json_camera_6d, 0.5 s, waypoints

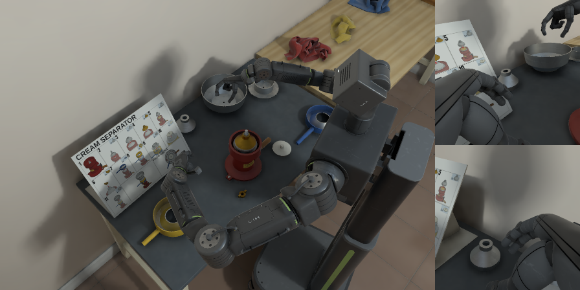R 26 -200 1578, -39 83 40, -84 -50 22, 47, tips 12 10 105, 20 69 105, 5 69 106, -8 34 55, -18 33 50. L -87 69 1419, 48 18 86, 41 82 -40, 56, tips 12 -5 105, 20 -74 105, 6 -74 106, -9 -34 55, -18 -33 50. Base. Camera 2117, 0 -60 -80
{"right": {"position": [0.026, -0.200, 1.578], "rotation": [-0.384, 0.247, -0.890, -0.837, -0.500, 0.223], "gripper": 0.047, "thumb": [0.012, 0.010, 0.105], "index": [0.020, 0.069, 0.105], "middle": [0.005, 0.069, 0.106], "ring": [-0.008, 0.034, 0.055], "little": [-0.018, 0.033, 0.050]}, "left": {"position": [-0.087, 0.069, 1.419], "rotation": [0.774, -0.548, -0.318, 0.412, 0.817, -0.404], "gripper": 0.056, "thumb": [0.012, -0.005, 0.105], "index": [0.020, -0.074, 0.105], "middle": [0.006, -0.074, 0.106], "ring": [-0.009, -0.034, 0.055], "little": [-0.018, -0.033, 0.050]}, "base": [0.000, 0.000, 0.000]}

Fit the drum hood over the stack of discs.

{"right": {"position": [-0.123, -0.164, 1.640], "rotation": [-0.772, 0.048, -0.634, -0.452, -0.743, 0.494], "gripper": 0.047, "thumb": [0.012, 0.010, 0.105], "index": [0.020, 0.069, 0.105], "middle": [0.005, 0.069, 0.106], "ring": [-0.008, 0.034, 0.055], "little": [-0.017, 0.033, 0.049]}, "left": {"position": [-0.088, 0.070, 1.419], "rotation": [0.774, -0.547, -0.318, 0.412, 0.817, -0.403], "gripper": 0.055, "thumb": [0.012, -0.006, 0.105], "index": [0.020, -0.074, 0.105], "middle": [0.006, -0.073, 0.106], "ring": [-0.009, -0.034, 0.055], "little": [-0.017, -0.033, 0.050]}, "base": [0.000, 0.000, 0.000]}
